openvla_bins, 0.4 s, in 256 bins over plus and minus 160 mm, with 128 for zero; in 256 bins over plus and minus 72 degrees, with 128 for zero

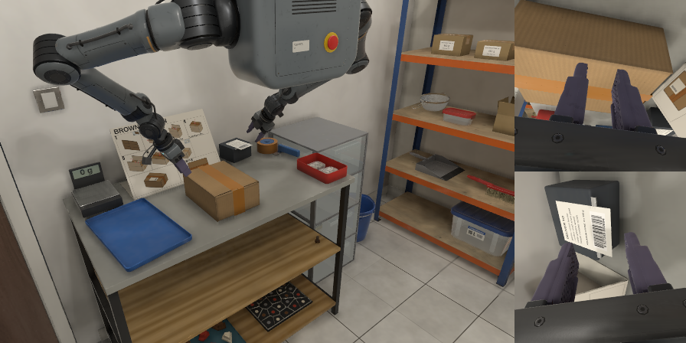R -15 -172 1642, -43 52 74, 64 75 -16, 50. L -263 -4 1268, 37 69 62, -60 -33 73, 28. Base. Camera 714, -3 -90 -44

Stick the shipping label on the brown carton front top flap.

123 133 125 127 133 135 136 128 128 128 128 128 128 76 128 128 128
